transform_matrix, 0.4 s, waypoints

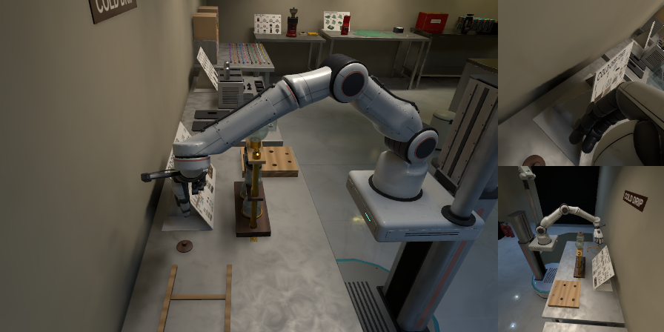R 761 49 209, 0 -1 -100, 24 -97 1, 31, tips 21 40 177, 34 93 178, 9 92 178, -14 58 94, -30 55 85. Base. Camera 622 829 840, -7 -85 -53, -100 6 3
matrix: 0.970 0.243 -0.005 0.761 0.243 -0.970 -0.007 0.049 -0.006 0.005 -1.000 0.209; gripper: 0.031; thumb: 0.021 0.040 0.177; index: 0.034 0.093 0.178; middle: 0.009 0.092 0.178; ring: -0.014 0.058 0.094; little: -0.030 0.055 0.085
base: 0.000 0.000 0.000

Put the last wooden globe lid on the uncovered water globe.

matrix: 1.000 -0.002 0.000 0.786 -0.002 -1.000 -0.001 0.034 0.000 0.001 -1.000 0.063; gripper: 0.032; thumb: 0.022 0.040 0.177; ring: -0.014 0.057 0.093
